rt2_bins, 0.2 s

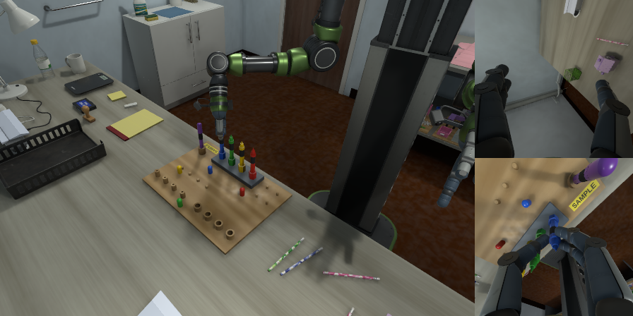R 385 -438 143, -2 0 -100, -78 -63 1, 9, tips 0 -15 146, 12 10 147, -12 13 147. L 545 222 406, 86 0 -51, -51 0 -86, 126, tips 0 75 145, 12 -74 147, -12 -74 147. Base. Camera 1047 142 775, -60 -46 -65, -60 80 -1

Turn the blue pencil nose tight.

0 129 128 128 127 128 39 255 128 133 126 128 127 127 128 124 126 128 128 128 128 128 128 0 128 128 128 128 128 128 128 128 128 128 128 128
